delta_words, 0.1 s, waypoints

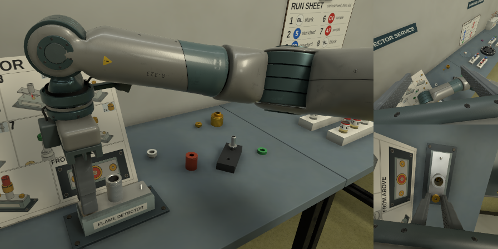R -162 338 364, 0 100 0, 51 0 -86, 28. L -98 -188 319, 13 55 82, 99 -6 -12, 128. Camera 402, 1 46 89, 100 -3 0

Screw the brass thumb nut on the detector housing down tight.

R down 1 ccw 17 L right 0 tipaway 0
